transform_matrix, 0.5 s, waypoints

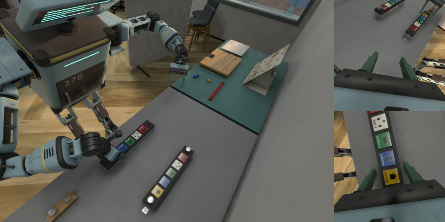R 448 -120 64, 0 45 -90, 100 0 -1, 75. L 431 384 165, 38 -66 -65, -87 -49 -1, 60. Base. Camera 811 -338 805, -34 58 -74, 80 59 10
right matrix: 0.004 1.000 -0.004 0.448 0.895 -0.002 0.446 -0.120 0.446 -0.005 -0.895 0.064; gripper: 0.075
left matrix: 0.310 -0.871 0.381 0.431 -0.567 -0.491 -0.661 0.384 0.763 -0.011 -0.646 0.165; gripper: 0.060
base: 0.000 0.000 0.000

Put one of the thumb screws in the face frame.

right matrix: -0.361 0.925 -0.118 0.444 0.876 0.379 0.297 -0.221 0.319 0.004 -0.948 0.092; gripper: 0.042
left matrix: 0.310 -0.871 0.382 0.430 -0.567 -0.491 -0.661 0.384 0.763 -0.012 -0.646 0.165
